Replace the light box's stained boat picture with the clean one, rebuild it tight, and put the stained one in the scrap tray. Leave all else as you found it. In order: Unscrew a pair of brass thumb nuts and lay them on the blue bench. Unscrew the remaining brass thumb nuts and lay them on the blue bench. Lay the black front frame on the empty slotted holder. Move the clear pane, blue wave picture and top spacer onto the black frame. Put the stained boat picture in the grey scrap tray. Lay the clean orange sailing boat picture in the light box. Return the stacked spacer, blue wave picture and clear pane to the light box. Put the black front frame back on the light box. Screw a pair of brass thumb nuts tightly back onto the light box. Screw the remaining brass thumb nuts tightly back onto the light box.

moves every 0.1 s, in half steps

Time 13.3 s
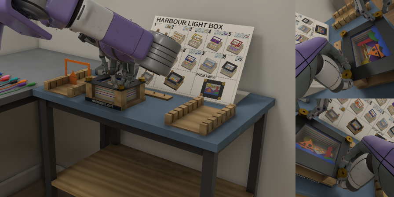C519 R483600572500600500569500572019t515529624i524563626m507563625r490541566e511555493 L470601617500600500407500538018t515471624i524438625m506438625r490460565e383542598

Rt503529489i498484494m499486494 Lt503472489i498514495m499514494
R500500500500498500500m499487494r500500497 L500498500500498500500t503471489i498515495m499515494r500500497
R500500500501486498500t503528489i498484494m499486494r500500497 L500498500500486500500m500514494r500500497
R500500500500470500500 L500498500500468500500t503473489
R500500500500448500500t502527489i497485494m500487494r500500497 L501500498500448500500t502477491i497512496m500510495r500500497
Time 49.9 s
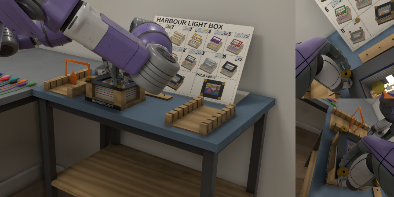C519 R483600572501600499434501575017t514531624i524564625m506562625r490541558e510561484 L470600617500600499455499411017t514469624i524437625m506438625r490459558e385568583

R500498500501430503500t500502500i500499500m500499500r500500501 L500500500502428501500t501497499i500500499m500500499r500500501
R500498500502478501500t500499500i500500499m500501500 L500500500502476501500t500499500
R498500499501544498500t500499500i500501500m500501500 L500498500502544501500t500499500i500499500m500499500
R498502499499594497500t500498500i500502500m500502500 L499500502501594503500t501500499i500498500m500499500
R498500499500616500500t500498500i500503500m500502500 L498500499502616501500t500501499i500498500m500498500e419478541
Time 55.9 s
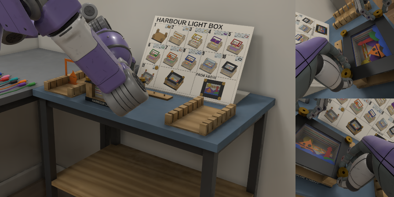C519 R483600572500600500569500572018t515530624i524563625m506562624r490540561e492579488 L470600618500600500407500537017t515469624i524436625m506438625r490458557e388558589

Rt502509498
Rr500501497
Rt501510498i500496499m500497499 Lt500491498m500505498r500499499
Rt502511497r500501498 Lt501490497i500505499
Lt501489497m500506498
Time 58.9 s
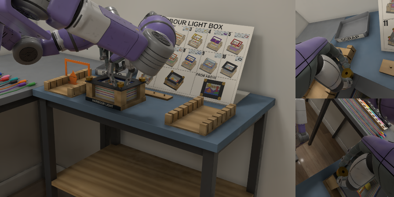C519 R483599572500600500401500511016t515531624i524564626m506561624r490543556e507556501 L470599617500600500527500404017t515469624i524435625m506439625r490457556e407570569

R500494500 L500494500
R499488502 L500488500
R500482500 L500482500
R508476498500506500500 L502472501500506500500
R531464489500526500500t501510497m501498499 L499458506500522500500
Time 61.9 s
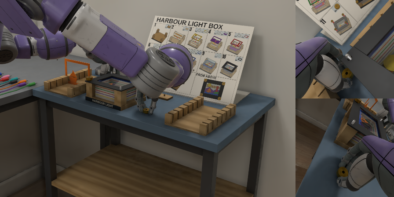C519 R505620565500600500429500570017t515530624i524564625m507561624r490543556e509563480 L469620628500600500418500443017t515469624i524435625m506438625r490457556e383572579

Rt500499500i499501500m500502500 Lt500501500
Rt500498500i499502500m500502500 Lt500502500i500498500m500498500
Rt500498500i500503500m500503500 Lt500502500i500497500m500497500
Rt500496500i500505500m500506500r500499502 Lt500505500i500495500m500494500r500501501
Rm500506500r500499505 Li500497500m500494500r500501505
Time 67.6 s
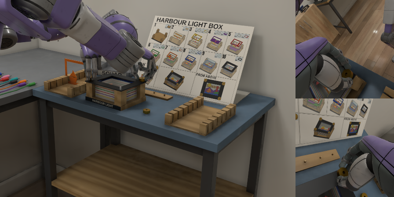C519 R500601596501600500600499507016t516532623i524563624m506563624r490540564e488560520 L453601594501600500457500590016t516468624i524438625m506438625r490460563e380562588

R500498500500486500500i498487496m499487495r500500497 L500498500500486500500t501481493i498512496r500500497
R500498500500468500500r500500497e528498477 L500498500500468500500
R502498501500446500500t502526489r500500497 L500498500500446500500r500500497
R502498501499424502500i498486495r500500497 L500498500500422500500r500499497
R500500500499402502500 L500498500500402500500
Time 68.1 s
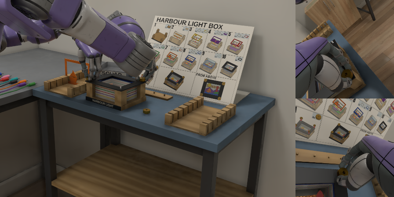C519 R500601596500600499586500550015t516532623i524562625m505563624r490540559e496560512 L453601594500600500421500561015t514468623i525438625m505438625r490459559e372567586

R501500498501386503500t501526489i498487495r500501497e570484424 L498498499500388500500t503481493r500499497
R499500497501380503500 L498498499498382499500t504480493i497513496m500510496
R498500499500384500500 L501498498498386499500t504477491i497514495m500512495r500499498
R500500500502392501500r500501499e536458474 L500498500499394497500t504478492
R500500500501402503500 L500498500501402498500t504479492i497513495m501510495r500499499
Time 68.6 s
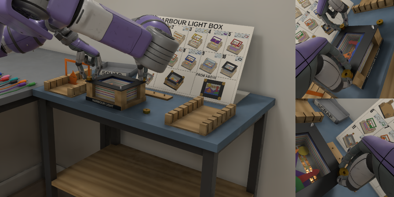C519 R500601596501600499501501600015t515532623i523562624m505563624r490542556e510553498 L453601594501600500406500465015t514468624i524438625m505438625r490458556e360577576

R500500500501410503500 L500498500500410500500t503481493i497512496m501509496
R499500502501410503500 L500498500498410499500t503482494i498511496m500508496
R499500502500410500500 L500498500499410502500t503483495
R497498501502430501500 L500498500499430502500t503484495i498510497m500508497
R496498503502462501500 L500498500500464500500m500507497
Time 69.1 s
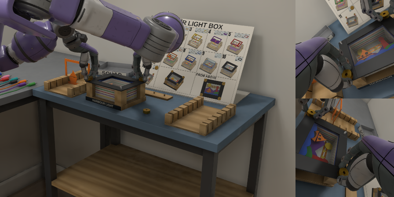C519 R500601596500600501436499576015t515532623i523562624m505563624r490542556e508549506 L453601594501600500453500412015t514469624i525439625m506438625r490457555e372585565

Lt503487496i498508498m500505498
Lt503490497i498506498m500504498
L500498500499500502500i498507498
hold
Lt502489497i498508497
Rt500514495i499494498m500493497 Lt501494499i499504499m500502499
Rt500501500i500499500m500499500 Lt500499500i501500500m500500501
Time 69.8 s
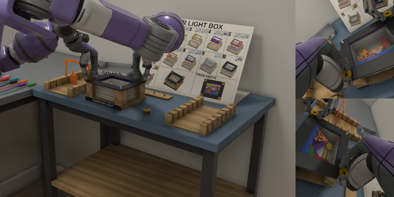C519 R500601596500600501434500575016t515532623i523562624m505563624r490542556e507549507 L453601594500600500455500411017t515470624i524438626m506438625r490457555e374585564

Rt500499500i500501500m500501500 Lt500501500i500499500m500499500
Rt500499500i500502500m500502500 Lt500501500i500498500m500498500
Rt500499500i500503500m500503500 Lt500502500i499498500m500498500
Lt500503500i500497500m500497500
Rt501500499i500501500m500501500
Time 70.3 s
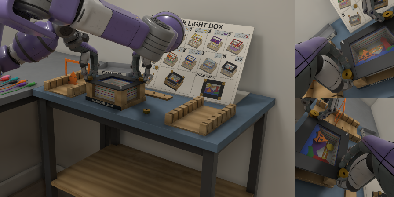C519 R500600596500600501434500575022t515528624i524565625m505566625r490542556e507548507 L453600594500600500454500411022t515472624i524435626m506435625r490457555e374585564

Lt500501500i500498500r500500501
Ri500499500 Li500498500r500501505
Li499499500
R501500498498522499500 L500500500502520501500m501499500r500501505
R503502499498558499500 L500502500502556501500r500501505
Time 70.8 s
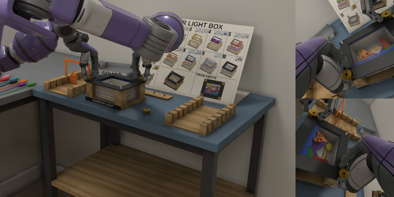C519 R500600596500600500438500579022t516528623i524564625m505566625r490542556e508549506 L453600594500600500450500413025t515473624i524432626m506433625r490458560e373585565

R501502498500584500500e518522449 L500500500500584500500r500501505
R496500500502594501500t500499501i500501500r500499503e493552458 L500498500500598500500r500501504
R499500502502602501500e462578478 L499500502500604500500
R504500502500610500500 L499500502498608499500
R504500502500618500500e448550525 L499500502498614499500
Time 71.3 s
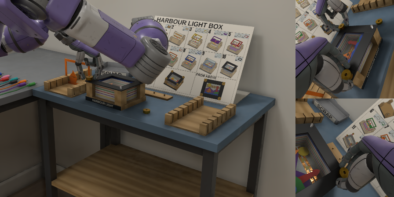C519 R500601596500600499520501598024t516527624i524565625m505566625r490541559e504562498 L453601594499600500401499484026t515473624i523432626m507433625r490460566e360575578

R504500502501622498500r500500501 L501500503500618500500e528456546
R502502501500624500500i500502501m501501501r500499503 L501500503500624500500i500502500m500501500
R502500501498620499500t499504501i500497501m501496501r500499507 L503498499498622499500t500495500i500506500m500505500
R500500500498616499500t499504500 L502498501498614499500
R498500499497586496500t500505500i500495500m500495500 L500498500500584500500t500498500m500505500
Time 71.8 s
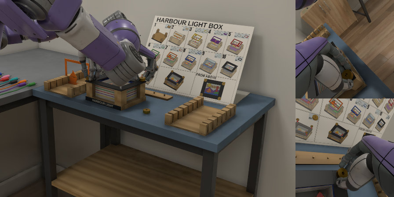C519 R501600596499600501596500529021t514528625i524564626m506564626r490540565e487567514 L453601595500600500438500579020t515472625i524437626m507436625r490460566e374563588

R496500498496548498500t501504499i500499499m500500499r500500501 L501498498500548500500t500496499i500502499m500500499
R498500499498488499500t502508498i499498499m500498498r500500498e513498493 L501500498499486502500t501493498i499504498m499501499r500500498
R500500500500428500500t502511497i499496498m500497498r500500497 L500502500499426502500t501491497i499505498m499501498r500500497
R500500500498390499500r500500497 L498500499500390500500
R500500500498376499500t501511497i499494498m500496499r500500497e577496419 L498498499501378498500t502491498m500502499r500500497
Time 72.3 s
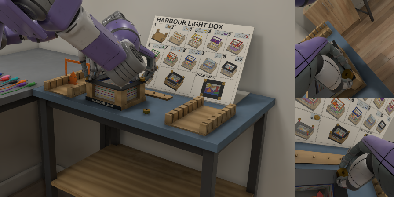C519 R500601596501600500586500550017t515530624i523563625m506562624r490540563e491567510 L453601595499600500421499561018t514470624i523438625m506438624r490460563e369566587

R500500500499374502500r500500497 L501498498501378498500t503491498r500500497e432540462
R500500500499376502500t500511497r500500497 L501498498498378499500t503490498i499506499m500504500
R498500499501378503500r500500497 L501498498499380497500i499506498m500504499r500500497
R499500497501388503500 L501500498501388498500
R500500500501406503500t500506498i500496499m500498499e522462509 L501498498501406498500t502494499i500504499m500502499
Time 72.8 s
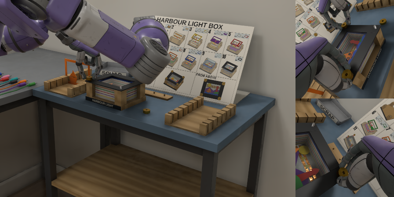C519 R500601596501600499496501600017t514531624i523564625m506562625r490540559e505560499 L453601595500600500409499459017t513470624i523438625m506438624r490460559e361577576

R500498500502440501500t501501500i500499500m500499500r500500501 L501498498501440498500t500499500i500501500m500499500r500500501
R500498500502490501500t501499500i500501500m500501500e497502501 L501498498500490500500t500501500i500499500r500500502
R498500499499550502500t500498500i500502500e474542489 L501500498502550501500t501501500i500498500m500498500
R498502499499594502500t500498500i500502500m500502500r500500501 L500500500502594501500t501502500i500497500m500498500e469460542
R500502500500614500500t500497500i500503500m500502500e457550504 L499502502500614500500t501502500i500497500m500497500
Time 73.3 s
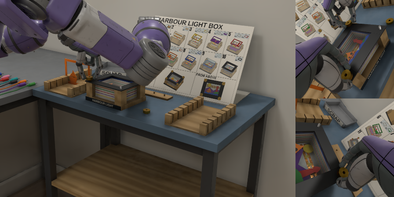C519 R500601596500600499505501600022t515528624i524565625m506565625r490540560e503563499 L453601594499600500405500468021t513472624i524436625m506436625r490460560e360575577

R502500501501622498500t500499500i500501500 L499500502500620500500t500501500
R501498503501624498500m500500499 L501500503500622500500i500498500r500500501e537456545
R501496503501626498500t500504500i500497500m500497500r500500506 L501500503500622500500t502495500i500504500m500502501r500500506
R500498500501626498500t500505500i500496500m500496500 L502498501498624499500i500505500m500504501
R500498500499614497500i500496500 L500498500498612499500r500500504
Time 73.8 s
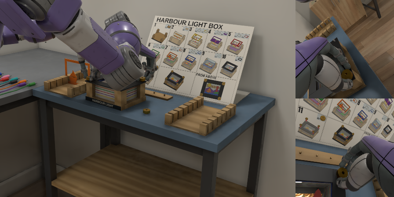C519 R500601596499600500592501540020t515529624i524565625m506564625r490540565e486570512 L453601594500600500429500571020t515471625i524436626m506436626r490460565e371564588

R498500499499574497500t501502500i500500499m500501500 L503498499500572500500t500497499i500500499m500500499
R500498500499524497500t502506498i500499499m500499499r500500498 L503498499502522501500t500492498i499502499m500501499r500500498
R500500500499458497500t503510497i499497499m500497498r500500497e534506470 L500500500501458503500t500490497i499504498m500502498r500500497
R502500501500406500500t502511497i499496499m500496498 L498500499500406500500t500494498i500502499m500501499
R501500498500382500500i499495499m500496499r500500497 L499500497498382499500t501496499r500500497
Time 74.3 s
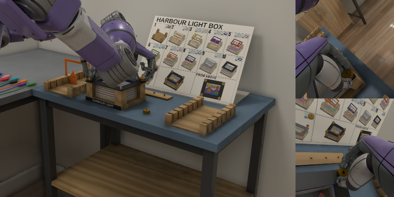C519 R500601596500600500591500541018t516531624i523564625m506562624r490540564e486569513 L453601595500600501428499570018t514470624i524437625m506437624r490460564e371564589

R500498500500376500500t500510497r500500497 L501498498498376499500t502495499i500502500r500500497
R500500500500378500500t499510497e569476437 L501498498498380499500t503494499i499503500e446538460
R498500499501376503500r500500497 L501498498501378498500t503492498r500500497
R498500499501384503500 L501498498501386498500t503491498i499504499m500502500
R500500500501394503500t500508498i500495499m500497499 L501498498501394498500m500502499
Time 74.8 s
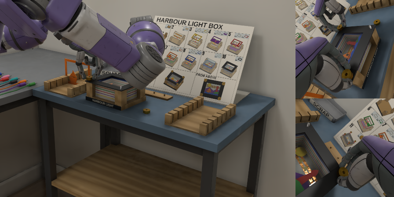C519 R500601596501600499504501600017t514532624i523564625m506563625r490540559e503563499 L453601594499600500405499468018t514470624i523437625m506437624r490460559e359574579

R500498500501426503500t501503499i500498499m500498499r500500501 L503498499501424498500t501497499i500502499m500501499r500500501
R500498500502466501500t501500500i500501500m500500499 L503498499501464498500t500501500i500499500m500499500
R497500501500522500500t501499500m500501500e485524494 L502498501502522501500t500501500
R498500499500574500500t500499500i500502500m500502500 L500500500502576501500t501501500i500497500m500498500
R498500499500606500500t500498500i500503500m500502500 L497500501502606501500t501501500i500497500m500497500
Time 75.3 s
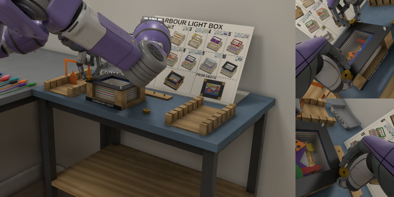C519 R500601596500600499495501600021t515529624i523565625m506565625r490540560e502564499 L453601594500600500408500460021t514472624i523436625m506436624r490460560e360576578

R499498502500618500500t501500500i500501500m500499500 L499500502500616500500t500500499i500499500m500499500e494450546
R502500501501622498500t500499500m500499500 L501500503500620500500t500501500i500499500m500499500
R502498501501626498500i500501500m500501500r500500503 L501500503500624500500t501499500m500498501r500500505
R502498501501624498500t500503500i500496500r500500506 L499500502500620500500t501496500i500504500m500503501r500500506
R501498503501622498500m500501500 L502500501500620500500i500504500
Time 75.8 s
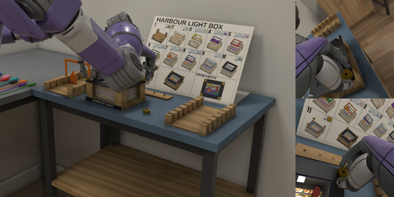C519 R500601596499600500586501550023t515529624i523567625m506567625r490540563e487571510 L453601594500600501422499562023t515471624i523434625m506434625r490460564e368564589

R500498500500594496500 L503498499498594499500t500496500
R498498499500552496500t501501500i500501500m500499500 L501498498499550502500t500498500i500499500m500499500
R501498498499490497500t501506498i500500499m500497499r500500498 L500500500501488503500t500494498i500502499m500501499r500500498
R502498501500426500500t502510497i499497499m500495498r500500497 L500500500500426500500t501489497i499504499m500503498r500500497
R503500499500390500500e573518421 L498500499500390500500
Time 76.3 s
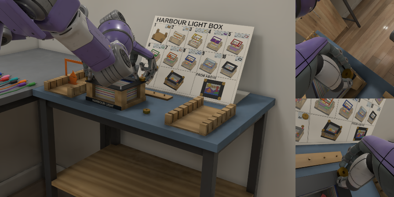C519 R500601596500600500595500532019t515531624i524565625m506564624r490540564e482570515 L453601595500600500435500576018t514469624i524436625m506437624r490460564e373562590

R501500498500378500500r500500497 L499500497500380500500i499505499m500504499r500500497
R501500498500376500500t499509498r500500497 L501500498498376499500t503490498i499506499r500500497e430538465
R501498498500376500500i500496499 L501498498499376497500
R501498498502378501500r500500497 L501498498499380497500r500500497
R502500501501384503500i500495499 L501500498501386498500
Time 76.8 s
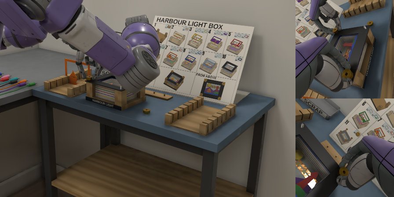C519 R500601596501600499515501599017t516532624i524565625m506565624r490540560e500567499 L453601594499600500402499478017t514469624i523437626m506438625r490460560e358572581

R502498501503404504500t500505499i499498500m500498500r500500499 L503498499501404498500t502494498i500503499m500502499r500500499
R502498501504444502500t500501500i499500500m500499500r500500501 L503498499501442498500t500499500i500501500m500501500r500500501
R499498502502498501500t500499500i500501500m500501500r500500502e493508501 L503500499501498498500t500501500i500499500m500499500r500500502
R499500502500558500500t500499500i500502500m500502500e476534490 L501500498502558501500t501501500i500498500m500498500
R500500500500600500500t500499500i500503500m500503500 L500500500501600503500t501501500i500497500m500497500
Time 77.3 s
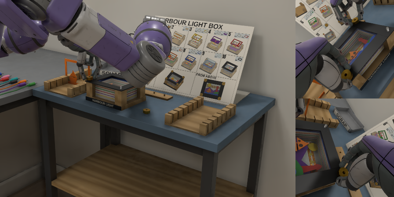C519 R500601596500600500489500599021t516530624i524566625m506565624r490540561e501565500 L453601594500600500411500454020t513471624i523436626m506436625r490460561e360575578

R500500500500618500500t501498500i500503500m500503500 L499500502500614500500t501502500i500497500m500497500e487450545
R499500502500624500500t500500499i500499500m500499500 L501500503500622500500t500502500
R501498503501626498500t500498500i500499500r500500502 L501500503500622500500
R502498501501626498500t499503500i500496500m500498501r500500505 L501500503498624499500t501495500i500506500m500504500r500500505
R502498501499624497500i500496500m501497501 L500500500498622499500i500506500
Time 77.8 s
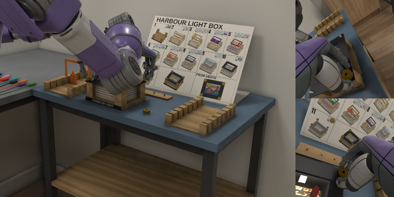C519 R500601596499600500583501556022t516528624i523566625m506566625r490540563e486573509 L453601594500600501418499557024t514473624i523434626m506434625r490460562e366563589

R500498500499606497500t499504500i500496500m501497501 L503498499500604500500m500504500
R498498499500568496500t500501500i500500499m501500500 L502498501500566500500t500496499i500501499m500499500
R501498498499530497500t501505499i500498499m500499499r500500499 L500500500500528500500t500492497i500503498m500501499r500500498
Rt502510497i499496499m499497498r500500497 Lt500490497i499505498m500502499r500500497
Rt502506498i500498500m499499499 Lt500494498i499503499m500501499
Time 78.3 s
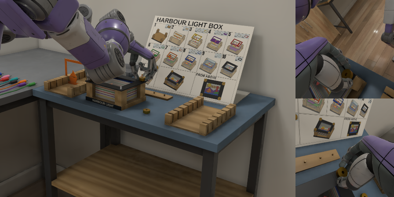C519 R500601596500600500600500507018t514531624i524564625m507563625r490540565e476569520 L453601594501600500457501590018t515470624i524437625m506437625r490459564e379559591

R500500500501500498500t502505499i499497500m500499500r500500497 Lt500495499r500500497
Rt502505499r500500497 Li500503499r500500497
Rt502507499i499496499m500498500 Lt501493498i500504499m500501500
R502500501500482500500t502508498r500500497 L500498500500482500500r500500497
R502500501500436500500i500495499m500497499r500501497e543518453 L500500500499438502500t501492498
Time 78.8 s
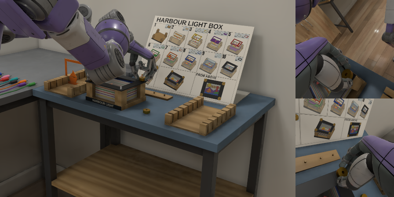C519 R500601596500600500599500511018t515530624i523564625m506562625r490540560e477570519 L453601595501600500452500588018t515470624i524436625m506437624r490459560e377559591

R500500500500398500500t502510497 L501500498500398500500m500502499r500499497
R500500500500380500500t502511497i500495499r500501498 L501498498500382500500i499505499
R498500499499376502500t502512497i499494498r500501498 L501498498498380499500t502491498m500503499e426534470
R497500501499376502500i499493498m500497499 L501498498499380497500t502490497r500499499
R497500501501378503500r500501499 L501498498499380497500t503489497i499505498
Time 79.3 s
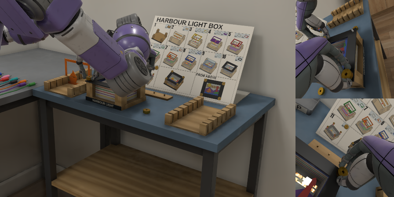C519 R501601596501600499542501591017t515532624i524564626m506563625r490542557e494571502 L453601594499600500400499506017t513469624i524437625m506437624r490458557e358567585

R498500499501382503500 L501498498499382497500r499499499
R498500499501398503500t501508498i499495499m500497499 L502498501501398498500t502492498i499504499m500502499r500499499
R497500501501432503500t501502500i500498500m500499500 L502496501501430498500t501498500i500501500m500501500r500501500
R496500500502478501500t500499500i500501500m500501500 L502498501500478500500t500501500i500499500m500499500
R496500500500542500500t500499500e481530490 L500500500501542503500t500501500i500498500m500498500r500501501
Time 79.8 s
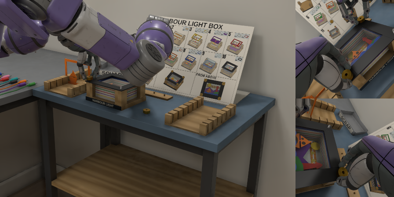C519 R501600596501600500472500596019t515530625i524565626m506563625r490543556e501563501 L453601594501600500421501439019t512471624i524437625m506437625r490458556e362576577

R496502498499592502500t500499500i500502500m500502500 L500500500501590503500t501502500i500497500m500497500
R498500499500616500500t501498500i500503500m500502500 L497500501501614503500i500496500m500497500
R500498500501624498500 L499500502500622500500i500498500e505452541
R502500501501628498500m500501500 L501500503500624500500i500499500
R502500501501624498500t500504500i500495500r500498510 L502502501498622499500t502496500i500502500m500501501r500502509
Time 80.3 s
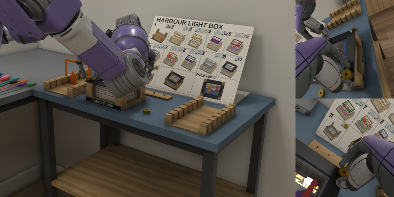C519 R500601596499600499563501577024t515528625i524568626m506566625r490543556e489573505 L453601594499600501405499531024t513473624i524433625m506434624r490458557e361565588

R502498501501624498500t500504499i500497499m500499499 L502500501500620500500t502495500i500504500m500503501
R500496500501620498500t500508498i499496499m500496499r500499506 L500500500500616500500i500504500m500504501
R500496500500582496500t500501500i500498500m500495500r500500502 L500498500500580500500t500498500i500499500m501500500
R501496498500532496500t500499500i499500500e494482524 L501498498499532502500t500495498i499501499m500501499r500499500
R503496499501464498500t501502500i500499500m500501500e543502471 L501500498499462502500t500490497i499504499m500502498r500500497
